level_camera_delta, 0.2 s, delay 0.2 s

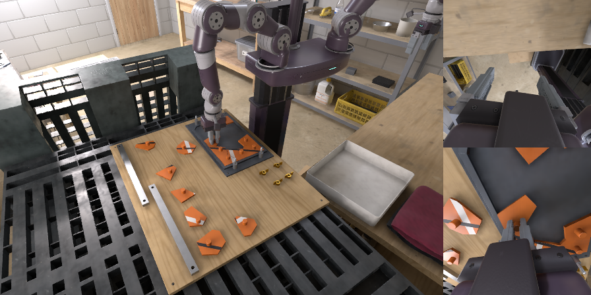R -43 729 899, -1 100 0, 92 1 39, 15. L 893 466 1228, 0 100 0, -89 0 -45, 94. Base. Camera 1672, -1 65 76, 100 1 0

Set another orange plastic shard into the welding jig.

R500501500500500500515 L500500500500500500500 B500500500
